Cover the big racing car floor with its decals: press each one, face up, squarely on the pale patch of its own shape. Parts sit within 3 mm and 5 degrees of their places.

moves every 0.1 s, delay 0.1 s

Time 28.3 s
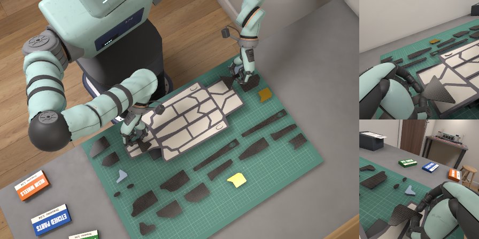C575 R470734306520586453409499459004t514526590i516549591m506537554e437664296 L548734354458587472448502585004t515474590i516451592m505463555e564680457

R512500529502546501500e532518510 L492498486
R513501528502546500500e524518507 L491499486
R512499527502546500500e517520503 L490498485
R511500526502544500500e511524498 L491499486
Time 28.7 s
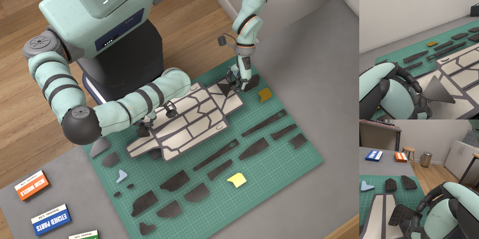C575 R474734318485586451404499527004t514526590i516549591m506537554e448672299 L545734348458587472448502585004t515474590i516451592m505463555e567681450

R510503522501538500500e506531493 L492501489
R508506517501530500500e502533491 L494504491
R504508511502519500500 L496507495
R501508506501510500500 L497507498
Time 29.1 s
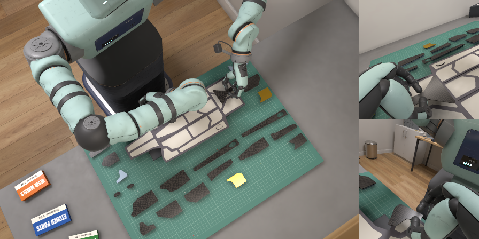C575 R478736327463586465430499571004t514526590i516549591m506537554e449684296 L542736343458587472448502585004t515474590i516451592m505463555e568683445

L498504500t501496498i500503499m500499499
hold
R499499501501500499500
L498498500
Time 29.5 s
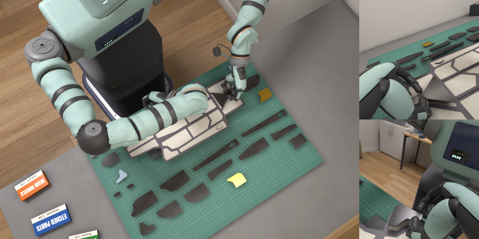C575 R478738328461586467434498575004t514526590i516549591m506537554e449686296 L542738343458586472448502585004t515473590i515451592m505462554e569683445

hold
R498499500
Rt501505498i500496499
R498499500
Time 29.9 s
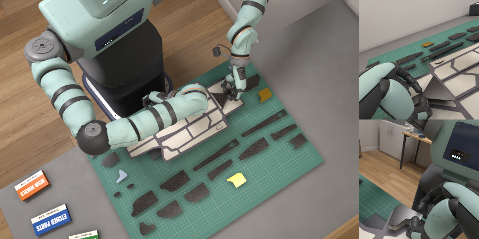C575 R478738328462587468434498575004t515526590i516549591m506537554e449686296 L542738343458587472448502585004t515473590i515451592m505462554e569683445

R497499499
hold
Lt500495498i501505498
R499499501
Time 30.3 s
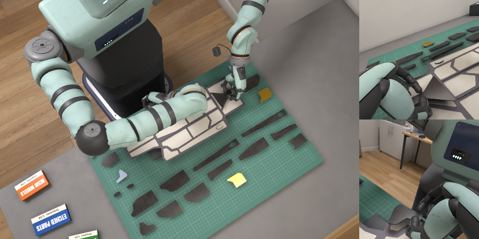C575 R478738327462587468434498575004t515526590i515549592m506537554e448686295 L542738343458587472448502585004t515473590i515451592m505462554e569683445

L498499501
R500501501497500506500 L498501500498501500500
R502505502494501515500 L498504499495502500500
R503505503495501513500 L498505500495502500500
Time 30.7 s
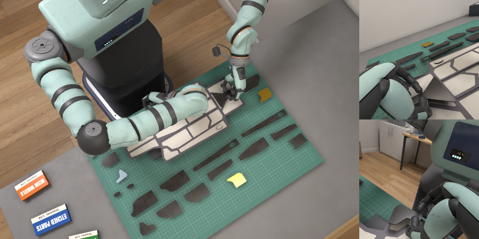C575 R478739328456583466434496575004t515526590i515549592m506537554e453685299 L542738342458586471448504586004t515473590i515451592m505462554e569685445

R501504502497500505500 L499504501
R498502500 L498501500
hold
Re503497503
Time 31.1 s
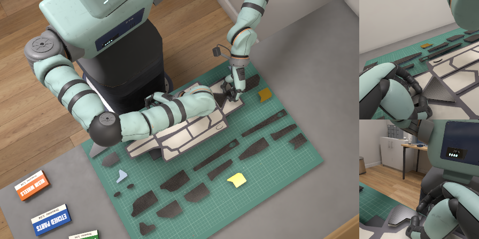C575 R479740328448577463435493576004t515526590i515549592m506537554e456686301 L542740342458585468450507586004t515473590i515451592m505462554e569686445

R499499501
hold
Rt500504498
Rt500502499i500498499
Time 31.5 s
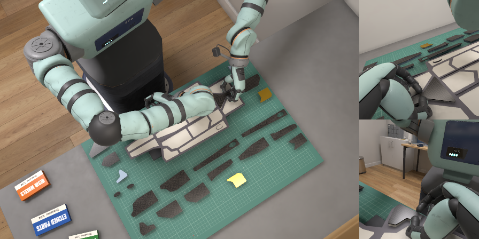C575 R479740328449577463435493576004t515526590i515549592m506537554e456685301 L542740342458585468450507586004t515473590i515451592m505462554e569686445

Rt500499500i500501500
hold
Rt500498500i500502500
Rt499494500i499507500m500499503
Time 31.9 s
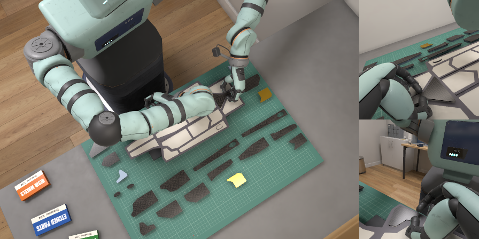C575 R479740328449577463435493576006t515526590i515551592m506537554e456685301 L542740342458585468450507586004t515473590i515451592m505462554e569686445

Rt499495501i499508500m500500505
Rt499497500i499506499m499500505
Rt500499500m499500505
hold
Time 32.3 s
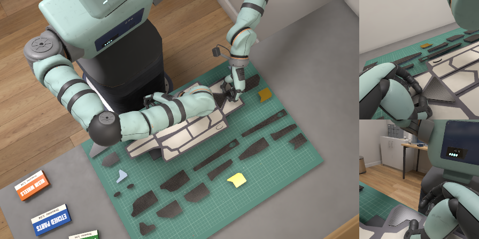C575 R479740328449577463435493576014t514521590i514558591m505537560e456685301 L542740342458585468450507586004t515473590i515451592m505462554e569686445

hold
Rt500498500i500501500m500500501 Lt500496499
Rt499493500i499506500 Lt500498499i500502499
Rt499494500 Lt500501500i500499500
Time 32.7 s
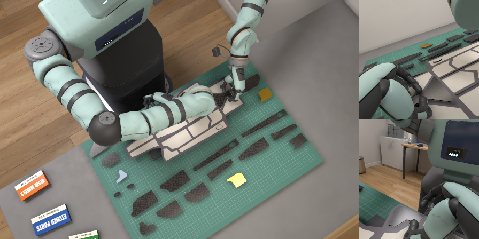C575 R479740328449577463435493576017t514519590i514560591m505537562e456685301 L542740342458585468450507586004t515473590i515451592m505462554e569686445

hold
Lt500502500i500498500
Lt499506500i499493499m500501503
Lt499510501i499488499m500501506
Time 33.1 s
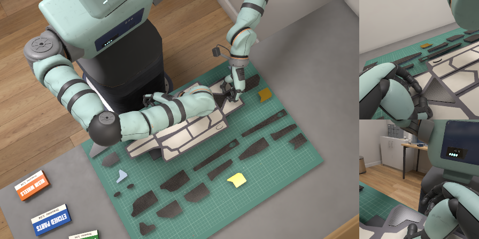C575 R479740328449577463435493576023t513515590i513564591m505537562e456685301 L542740342458585468450507586006t515475590i515449592m505462554e569686445

Lt498512500i498485499m500501506
Li499490500m500500505
Li499495500m500500503
Lm500500502
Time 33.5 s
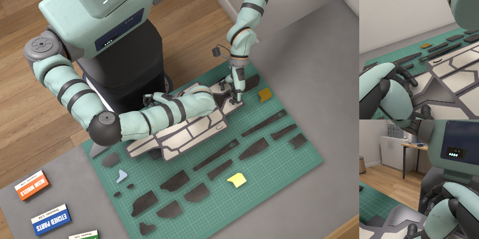C575 R479740328449577463435493576023t513515590i513564591m505537562e456685301 L542740342458585468450507586026t513487590i513434592m505464561e569686445

R500494489495500496500 L490494506506500504500
R502489474488500490500 L479489513514500509500
R501493477489500490500 L480492512513501507500e498487493
R499503490 L490502506506501503500
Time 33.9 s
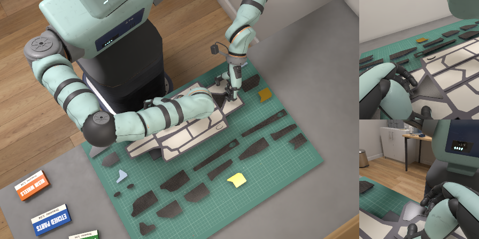C575 R480738320456577454435509576023t513515590i513564591m505537562e452680300 L536738347450585480450491586026t513488590i513434592m505464562e568681444

R500508498 L497508501
R500509501 L499509500
R499505501 L499505500
L499504501
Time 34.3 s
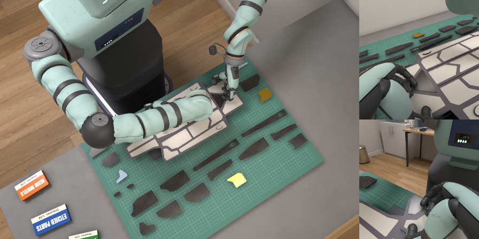C575 R480741320457577453435510576022t513515590i515563590m505537562e453682299 L535740347450584481450490586026t513488590i514435590m505464562e569682444

R499496499 L499497501
R499486499i498503502 L499487500i499499502
R498480494500496499500 L492481495
R496482486500491499500i500500501 L481481490
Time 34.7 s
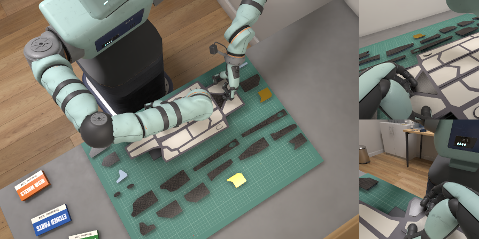C575 R480737318458578452433510574023t513515590i513565592m505537562e452678300 L535737346450584481450489586026t513488590i513433592m505464562e568681443

R495489471501482500500i500499500 L466488480499500499500
R495495457503473500500 L452495469499499498500
R494498449503468500500 L445498464499499498500e498502431
R494499446503467500500 L442498464498499499500e491503429
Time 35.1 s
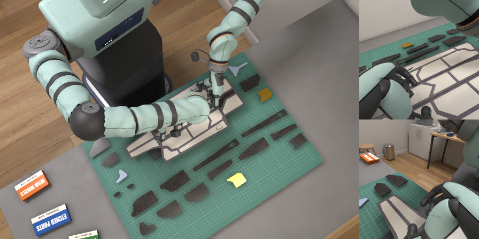C575 R479734301478580444412508546023t513515590i513564592m505537562e448667301 L516734334451585481450491586027t513488590i513433592m505464562e569681422

R494498447503466501500 L441498465497499499500e483502429
R494498448503466501500 L442498466
R494497447503467501500 L443498465498499498500
R494498446502467502500 L442498464
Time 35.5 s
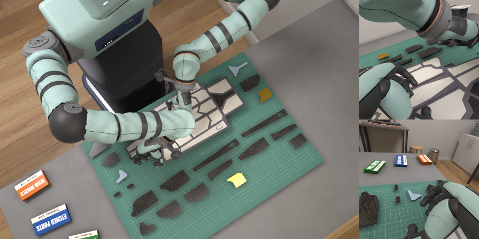C575 R478734278505583444400505499023t513515590i513564592m505537562e437661298 L491734318454586478448494585027t513488590i513433592m505464562e558681391

R494498446502466502500 L442498465498500499500
R494498446502466502500 L443498465498499499500e451501451
R495498446501467502500 L444498465498499498500e447501457
R495499447500467503500 L444499465498499498500e445505463
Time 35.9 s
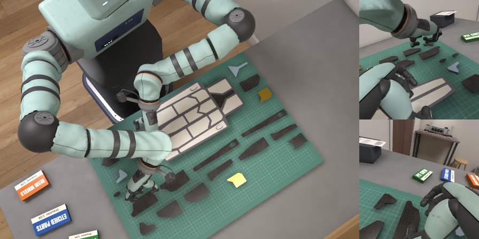C575 R477734254528585456413503451023t513515590i513564592m505537562e422661292 L466734302456587476448497585027t513488590i513433592m505464562e536680369

R496502452500470503500 L450502469e449509471
R497508460500475502500 L459507474498499500500e457513479
R498513473500483501500 L473512483498500500500
R499517486499490500500 L486517491
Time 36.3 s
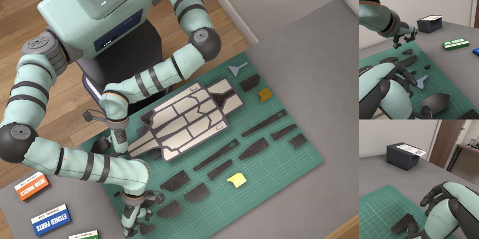C575 R476738237538587469436501423023t513515590i513564592m505537562e411666288 L447738291457587475447499585027t513488590i513433592m505464562e517684359

R500512495 L496512497
R500504499 L500504500
R500499501500500500500
hold
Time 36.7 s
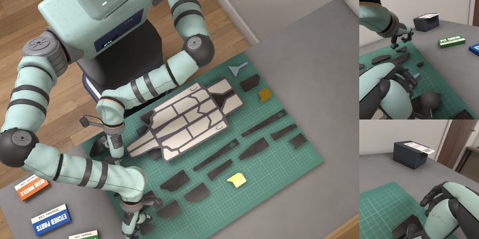C575 R476742235540587470439500421023t513515590i513564592m505537562e410669287 L446741289457586474447499585027t513488590i513433592m505464562e515687358

hold
hold
R501498502
R502497502 L502499502
R502497502
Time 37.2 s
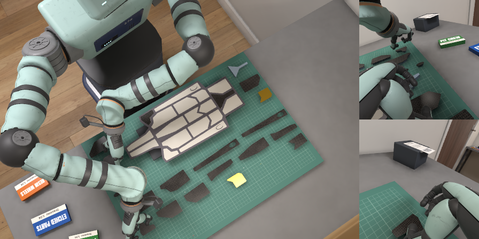C575 R476742235540587470439500421023t513515590i513564592m505537562e410669287 L446741290457586474447499585027t513488590i513433592m505464562e516687358

L501498502
hold
hold
R499507502 L500507501
R499514502 L500515501499499499500
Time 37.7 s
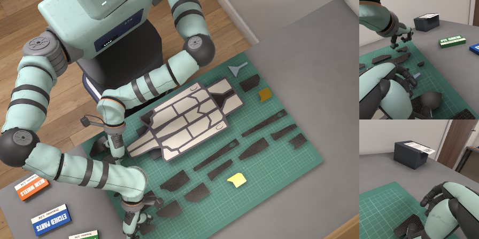C575 R476742235540587470439500421023t513515590i513564592m505537562e411670287 L447742290457586474447499585027t513488590i513433592m505464562e516688358

R500512502 L500513501
R500506502 L500506501500500500500
R500501502
hold
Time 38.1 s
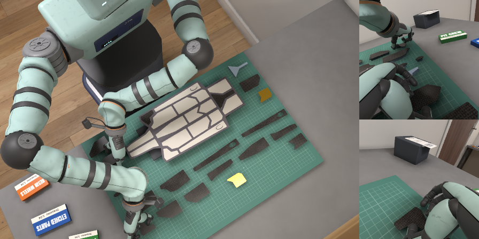C575 R476747235539587470439500421023t513515590i513564592m505537562e412672286 L447747289458587474447500585027t513488590i513433592m505464562e515691358

hold
hold
Rt500502500i500497500 Lt501498500i501503499
Rt501508500i501495500 Lt501493500i501509499
Rt501510500i501495500 Lt502490500i501505500
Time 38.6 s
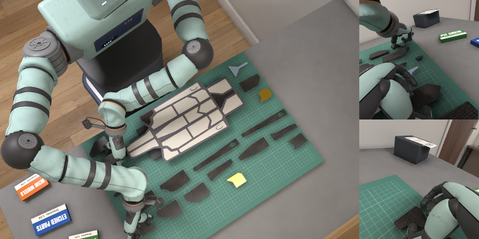C575 R476747235539587470439500421019t514517590i514561592m505537562e412672286 L447747289458587474447500585023t513485590i514437591m505464562e515691358

Ri501495500 Lt501492500i500505500
Rt500498500i500495500 Lt500498500i500501500
Rt500497499i500498499 Lt499503499i500503499m500500499
Rt500500499i500497498m500500498 Lt500502499i501504498m500500497
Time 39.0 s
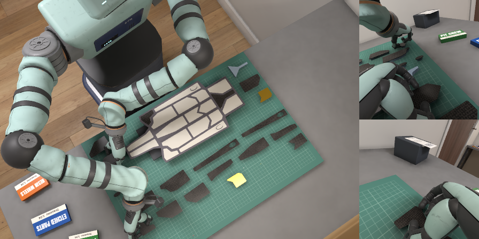C575 R476747235540587470439500421015t514519591i514557592m505537562e412672286 L447747290458587474447500585018t514482591i514440592m505464562e515691358

Rt500501499m500500497 Lt500500499i501505498
Rt500503499i500496499 Lt500498499m500500497
R500495501499499500500t500503499m500500497 L500496502i500504500m500500497
R500492501i501495499 L500492501t500497499
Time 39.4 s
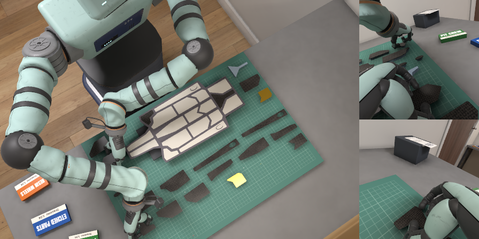C575 R476747235540587470440500420014t514520590i514557592m505537559e412671286 L447747290458587474447500585018t514483590i514441591m505464558e515691358

R500485502m500500497 L500485501m500500497
R500478503 L501478503i501505498
R502474508 L509475508e511483506
R504475517500501500500m500501498 L521476513e522482510
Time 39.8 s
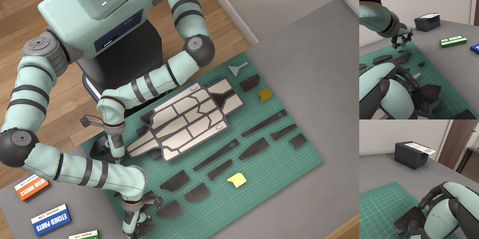C575 R476740236540587470440500420014t514520591i514557592m505537556e410669287 L447740290458587474447500585018t514482591i514441592m505463555e516688358

R509481529 L539482522m500499499e540486518
R512490539500502500500 L553490530e554492527
R514494543 L559495533e557497534
R513497543500502500500 L559498534e554500539
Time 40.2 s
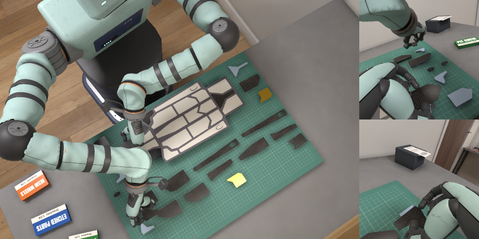C575 R481734251540586469438500421014t514520591i514557592m505538554e413662290 L469734302457586473447500585018t514482591i514441592m505463554e538681370

R512499543 L558499534e551501545
R512499544501502500500 L558500534e549502552
R513498544 L559500534501501500500e543504557
R513498543500501501500 L559500534e537502562
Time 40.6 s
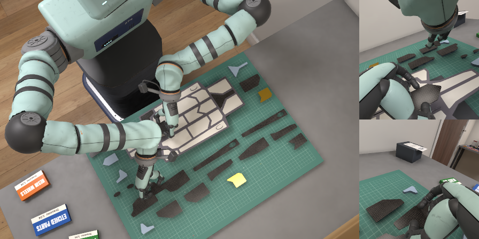C575 R487734270539586468436500423014t514520591i515557592m505538554e423658294 L495734316457586473447500585018t514482591i514441592m505463554e559681392

R512499543500502501500 L559500534e530500566
R512499542 L558500533
R510502536501501500500 L550502529
R508504529 L540504523
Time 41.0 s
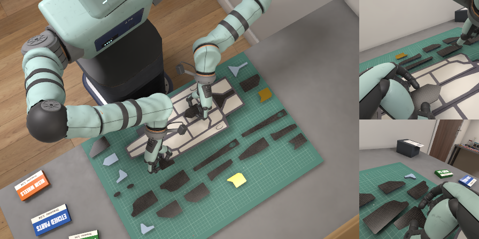C575 R492734288538587467434499424014t514520591i515557592m505538554e434656299 L519734330457586473447500585018t514482591i514441592m505463554e569681420

R504507518500501500500 L524506514
R501508509 L511507507
L503505502
R499500500501500500500 L500501501
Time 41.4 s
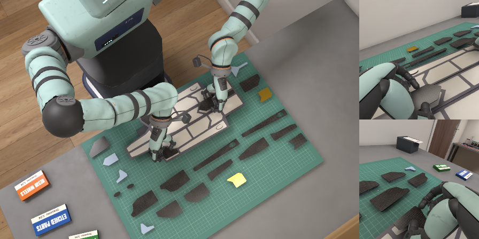C575 R493738293537587466434499425014t514520591i515557592m505538554e439658301 L527738334457586474448500585018t514482591i514441592m505463554e570683428

hold
hold
hold
hold
R498499500 L498498499
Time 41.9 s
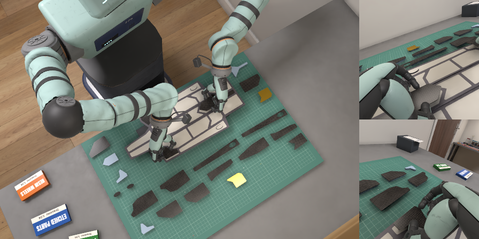C575 R493738293537587467434500425014t514520591i515557592m505538554e439658301 L527738334457586474447499585018t514482591i514441592m505463554e570683428

R498499499 L497498499
hold
hold
hold
R499502501 L499502500500501499500
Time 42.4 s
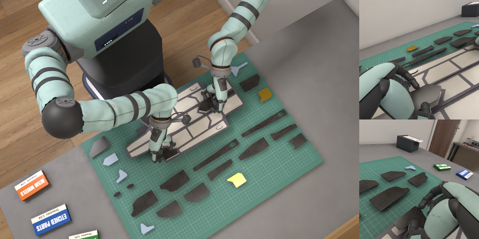C575 R493738292537587467434500425014t514520591i515557592m505538554e439658301 L526737334457586474447499585018t514482591i514441592m505463554e570683428

R500505501500500499500 L499505500
R500505501 L499505500
R500504500 L499503500499500500500
L499501500t498498499
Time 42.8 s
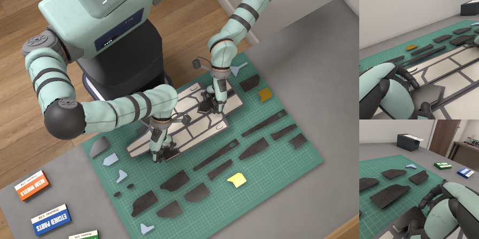C575 R494740293538587467434500425014t514520591i514557592m505538554e440660300 L526740334457587474448500586018t514482591i514441592m505463554e570684427

hold
hold
Rt500502499i500496498 Lt500499499i501504499
Rt500501500i500499500 Li500501500
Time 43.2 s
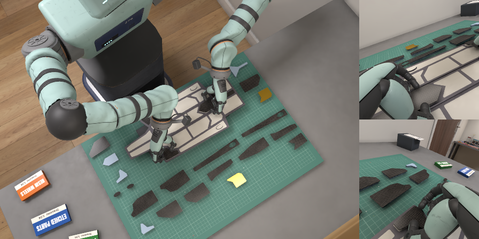C575 R494740293538587467434500425014t514520591i514557592m505538554e440660300 L526740333457587474448501586018t513482591i514441592m505463554e570685427

Rt500499500i500501500 Lt501501500i500499500
Rt500498500i500502500 Lt500502500
Rt500497500i500503500 Lt500503500i500498500
Rt499493500i499508499m500499504 Lt499506500i499493500m500501503
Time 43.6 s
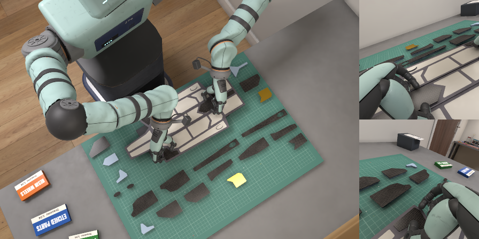C575 R494741293538587467434500425016t514519591i514559592m505538554e440660300 L527740333457587474448500586020t513484591i514440592m505463554e570685427

Rt498490501i498511500m500500505 Lt499507500i498490499m500500505
Rt499492500m500500505 Lm500501506
Rt500496500m500500504 Lm500500505
Ri500501499m500499503 Li500499500
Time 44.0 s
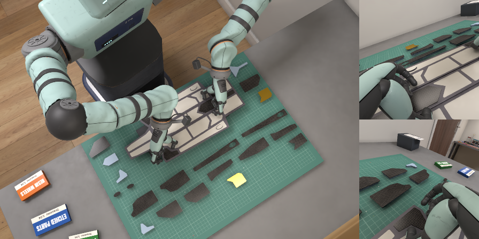C575 R494741293538587467434500425031t512510591i513569592m505537559e440660300 L527740333457587474448500586031t512490591i513431591m505464560e570685427

hold
Rm500500501 Lm500500501e502512500
Le504524503
Le503530502
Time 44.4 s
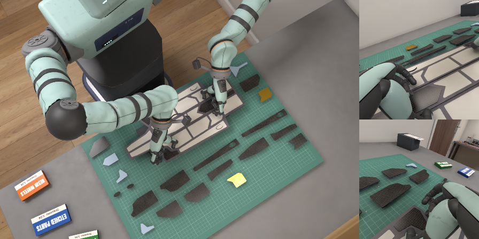C575 R494741293538587467434500425031t513509591i513569591m505537562e440660300 L526740333457587474448500586032t512491591i513430591m505463562e571689428

R499498501 Le502533502
Le501536501
Le500537501
L498499500e498539499
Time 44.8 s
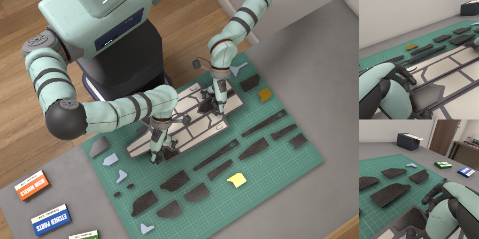C575 R494740293538587467434500425031t513509591i513569591m505537562e440660300 L527740334457587474448500586032t512491591i513430591m505463562e571704429

R504496506501501498500 L495496506502500501500e497529499
R515490517505501495500 L488491517507500504500e499504501
R518490520507500494500 L486491520508500505500
R509499512 L491499512505500503500
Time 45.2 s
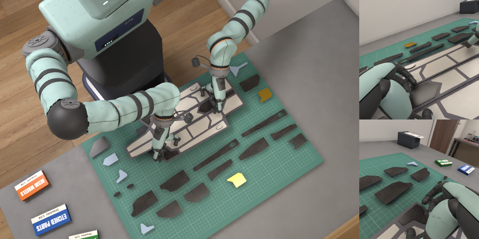C575 R498738297541586471433507426031t513509591i513569591m505537562e441660301 L524738338454586479448493585032t512491591i513430591m505463562e571708431

R502507503 L496507503
R500510500 L499509499
R499507500500500499500 L499506499
hold
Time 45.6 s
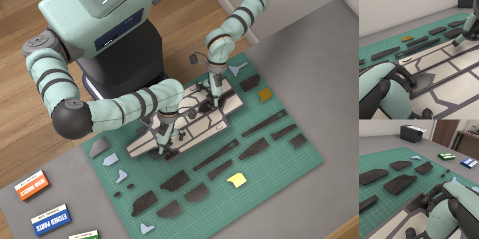C575 R500741299543586472433510426031t513509591i513569590m505537562e443662301 L522740340453586481448490585031t512491591i514432590m505463562e571709431

R499498500i499501502 L498499501
R499489500 L499489500
R499481497501498500500 L494482497i498499502
R497481492500494500500 L484481492i499500501
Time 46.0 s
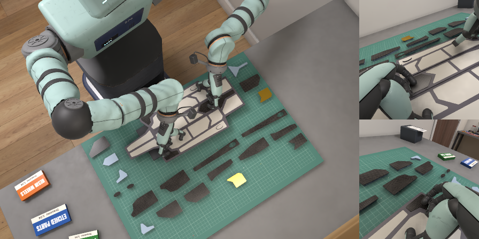C575 R500738299543586473434510426031t513509591i513570592m505537562e441660301 L522738340453586482448490585032t512491591i513430591m505463562e571707429

R496487483499487500500 L468487485499499499500
R496493471498479501500 L451494477498499498500i500500499
R495497464498474501500 L439497472498499499500
R494499461498473501500 L434498473498499499500
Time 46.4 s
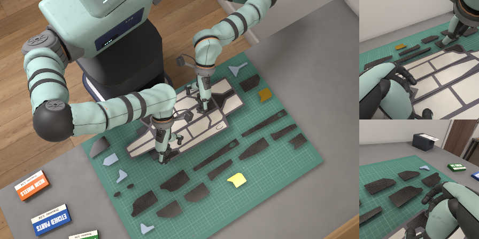C575 R499734290547586483454508412031t513509591i513570592m505537562e427659295 L506734332454586480447492585032t512491591i513430591m505463562e567708406

R495499462498473500500 L434498475498498499500
R495498463498472500500 L435498475497498499500
R496498463497472500500 L436498474497499499500
R496498463497473500500 L437498473498499499500
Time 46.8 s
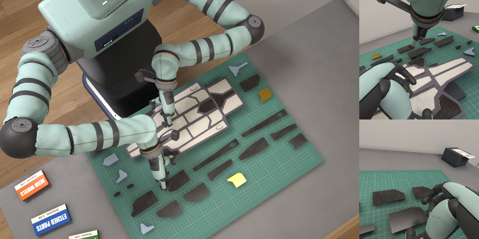C575 R498734274550587501493505400031t513509591i513570592m505537562e409664289 L478734320456587476445495584032t512491591i513430591m505463562e548705377

R497499463498473500500 L437498473498498499500
R497499463498472499500 L437498473497498499500
R497501466498474499500 L441501475
R498505471498478498500 L450506479498499500500
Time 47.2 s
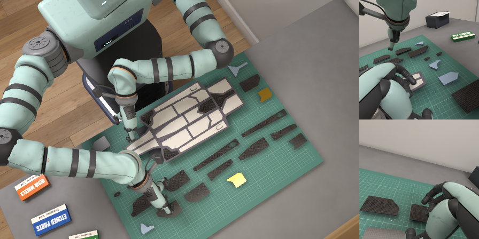C575 R496735258545587519534502406031t513509591i513570592m505537562e400669287 L450734307459587473443499582032t512491591i513430591m505463562e522703360

R500509479498484498500 L464511485
R500514488498491499500 L480515492498500501500
R500514495499496499500 L492514497
L499507500
